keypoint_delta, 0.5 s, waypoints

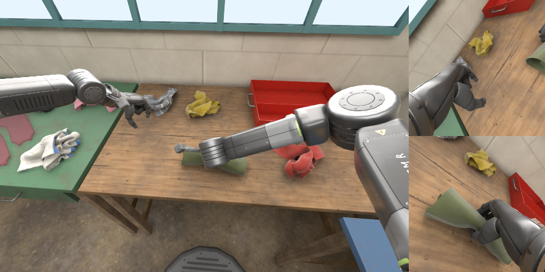R 27 557 366, 0 100 0, 15 0 99, 31, tips 17 28 123, 21 74 125, 4 74 125, -13 74 122, -28 71 109. L -238 439 466, 0 100 0, -51 0 -86, 31, tips 15 -15 124, 15 -79 125, 6 -43 75, -10 -40 66, -22 -39 60. Base. Head 4 46. Camera 1373, 0 75 66, 100 0 0

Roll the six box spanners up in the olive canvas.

R501485503501500515497500485t500515496i500487497m500493499r500497499l501500500 L500500500498500496502500504t500500500i500500500m500500500r500500500l500500499 B500500500 E500500
